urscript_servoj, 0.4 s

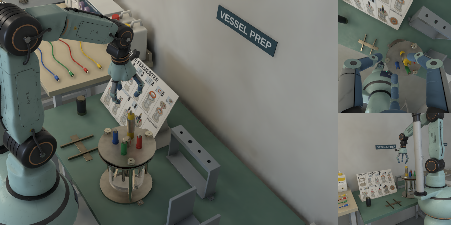R joints -13 -8 121 -1 56 107, 351 77 1164, 12 3 -99, -6 -100 -4, 64, tips 0 -40 146, 35 20 147, -34 20 147. Torso joints 314. Base. Camera -193 -899 2036, 46 61 -65, 83 -55 8
servoj([-0.2236, -0.1439, 2.1124, -0.0213, 0.9688, 1.8635])
rq_move(141)
set_thumb([0.000, -0.040, 0.146])
set_index([0.035, 0.020, 0.147])
set_middle([-0.034, 0.020, 0.147])
set_torso([0.314])
set_base([0.000, 0.000, 0.0000])

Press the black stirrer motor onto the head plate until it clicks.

servoj([-0.4624, -0.1469, 2.3166, -0.0712, 0.5135, 2.0792])
rq_move(140)
set_thumb([0.000, -0.040, 0.147])
set_index([0.034, 0.020, 0.146])
set_middle([-0.035, 0.020, 0.147])
set_base([0.000, 0.000, -0.0001])
